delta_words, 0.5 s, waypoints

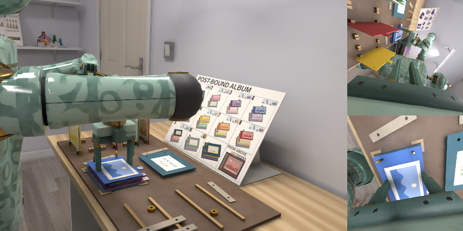R -151 353 777, 0 100 0, 84 0 54, 83. L -297 187 1077, 31 30 -90, 19 -95 -25, 22. Camera 401, 1 25 97, 100 -5 0

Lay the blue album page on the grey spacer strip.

R left 1 down 6 tipaway 0 open 15 L right 20 down 12 away 26 tipaway 13 cw 9 tipright 15
